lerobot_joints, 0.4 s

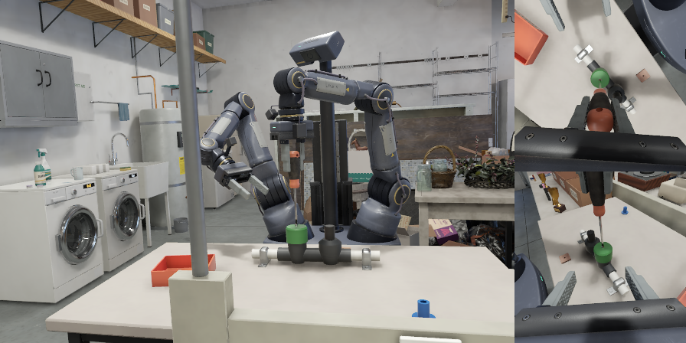R joints -6 -11 -27 123 40 62 73, 353 -195 188, 37 76 -53, 90 -44 0, 77. L joints -47 38 -1 59 -13 97 89, 421 -71 265, 0 0 -100, -68 73 -1, 32. Torso joints 413. Base. Camera 1521 81 373, -97 -22 -10, -22 97 -5
{"right_j1.pos": -5.8, "right_j2.pos": -10.9, "right_j3.pos": -26.6, "right_j4.pos": 123.0, "right_j5.pos": 39.5, "right_j6.pos": 61.8, "right_j7.pos": 73.0, "right_grip.pos": 70, "left_j1.pos": -46.7, "left_j2.pos": 37.8, "left_j3.pos": -1.2, "left_j4.pos": 58.7, "left_j5.pos": -13.3, "left_j6.pos": 97.5, "left_j7.pos": 88.7, "left_grip.pos": 29, "t1.pos": 412.7, "forward.pos": 0.0, "left.pos": 0.0, "turn_left.pos": 0.0}

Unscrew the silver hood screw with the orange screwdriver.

{"right_j1.pos": -5.8, "right_j2.pos": -10.9, "right_j3.pos": -26.6, "right_j4.pos": 123.0, "right_j5.pos": 39.5, "right_j6.pos": 61.8, "right_j7.pos": 73.1, "right_grip.pos": 70, "left_j1.pos": -49.9, "left_j2.pos": 38.3, "left_j3.pos": -7.6, "left_j4.pos": 58.5, "left_j5.pos": -9.7, "left_j6.pos": 96.8, "left_j7.pos": 117.1, "left_grip.pos": 22, "t1.pos": 412.6, "forward.pos": 0.1, "left.pos": -0.1, "turn_left.pos": 0.0}
